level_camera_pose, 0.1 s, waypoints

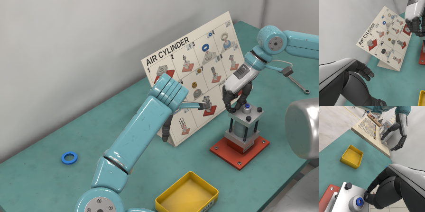R 222 834 949, 1 100 1, -91 1 -42, 0, tips 16 37 123, 16 60 125, 6 45 63. L 6 774 806, 0 100 0, 27 0 -96, 63, tips 15 -8 125, 21 -86 126, 4 -86 126. Base. Camera 1005, 0 66 75, 100 0 0
R555709487501600501409501458000t500500500i500500500m500500500 L502694452500600500527500404063t500500500i500500500m500500500 B500500500

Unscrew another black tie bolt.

R555709487500600500481500402000t500508497i502487496m500499501 L502693452500600500528500404064m500501499
